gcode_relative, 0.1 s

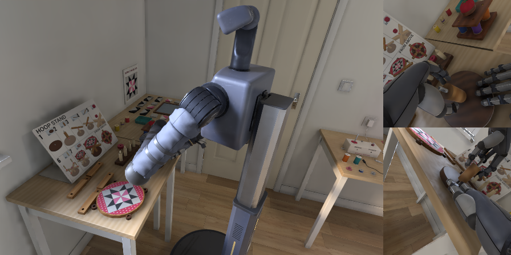R 377 -86 827, 15 25 -96, 48 83 30, 30, tips 56 104 74, 27 144 96, 4 153 102, -18 145 97, -40 121 88. L 460 34 935, 0 0 -100, -98 19 0, 49, tips 15 -15 125, 24 -79 125, 7 -79 125, -10 -40 66, -22 -39 60. Base. Camera -254 792 1650, 46 -75 -48, -83 -56 8

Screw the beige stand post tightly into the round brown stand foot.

T1 G91 G1 X0.0 Y0.0 Z0.0 A0.0 B0.0 C0.0 S14.9
T2 G91 G1 X0.0 Y0.0 Z0.0 A-0.1 B0.0 C11.3 S49.1
